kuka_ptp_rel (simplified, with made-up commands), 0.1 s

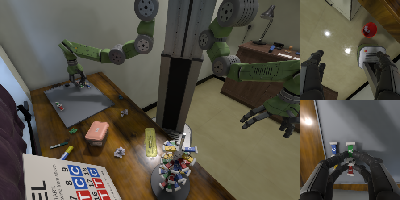R joints 79 4 47 49 136 126 86, 170 -663 45, 0 0 -100, 87 -49 0, 5, tips 18 -9 146, 18 13 146, -18 12 145, -18 -10 145. L joints 35 -36 84 70 106 164 161, 358 388 157, 0 0 -100, 0 -100 0, 126, tips 18 74 147, 18 -74 147, -18 -74 147, -18 74 147. Torso joints 692. Base. Camera 840 27 579, -76 -19 -63, -27 96 3

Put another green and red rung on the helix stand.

R: PTP_REL {A1 -1.49, A2 -1.12, A3 1.68, A4 0.63, A5 -1.18, A6 1.92, A7 -0.62}
R: GRIP(0.0)
